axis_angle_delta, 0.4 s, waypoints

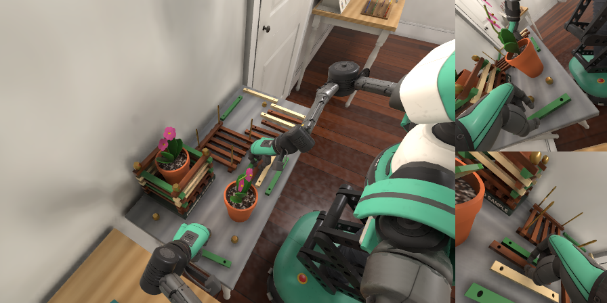R 441 74 827, 0 0 -100, 100 9 0, 0, tips 16 37 123, 16 56 124, 6 43 73, -10 40 65, -21 39 59. L 409 414 841, -1 0 -100, -25 97 1, 11, tips 15 -29 124, 15 -65 125, 6 -43 74, -10 -40 66, -21 -39 60. Base. Camera 242 513 1514, 37 -49 -79, -80 -60 0

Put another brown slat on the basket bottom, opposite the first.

right position: 0.0 0.0 0.0; rotation: -0.97 -0.14 -0.21 0.1; gripper: 1.4; thumb: -0.1 -1.2 0.1; index: -0.2 1.4 0.1; middle: 0.0 0.1 0.1; ring: 0.0 0.0 0.1; little: 0.0 0.0 0.1
left position: 0.0 0.0 0.0; gripper: 1.1; thumb: 0.0 0.0 0.0; index: 0.0 -0.1 0.0; middle: 0.0 -0.1 0.0; ring: 0.0 0.0 0.0; little: 0.0 0.0 -0.1
base: 0.0 0.0 0.0
